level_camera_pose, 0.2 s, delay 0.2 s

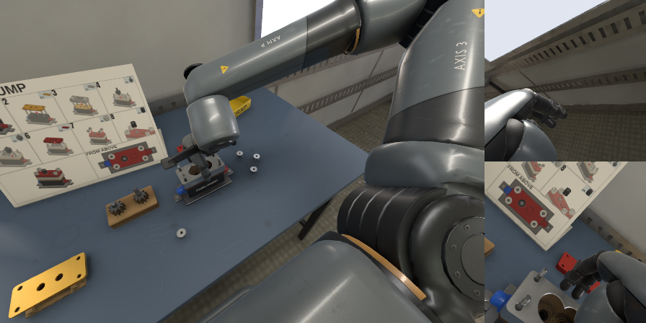R -115 376 320, 0 100 0, -54 0 84, 68, tips 16 5 123, 27 89 125, 6 89 124, -13 40 67. L -620 274 -150, -1 100 0, 97 1 -23, 96, tips 17 13 122, 29 -106 123, 6 -107 125, -18 -107 121. Base. Camera 1285, 0 74 67, 100 0 0
R471594330500600500446500584068t500500500i500500500m500500500r500500500 L345569212499600500597501477096t500500500i500500500m500500500r500500500 B500500500

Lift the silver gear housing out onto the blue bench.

R471596330500600500446500584054t500508500i499495500m500495500
